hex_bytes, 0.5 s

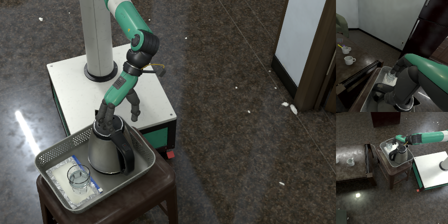R -104 1436 1093, 9 97 -24, -82 -7 -57, 68, tips 21 14 153, 30 102 154, 6 102 154. Camera 2230, 2 78 62, 100 -3 0

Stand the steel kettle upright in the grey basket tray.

8068037AE8008008006CE800800800800800800800800800
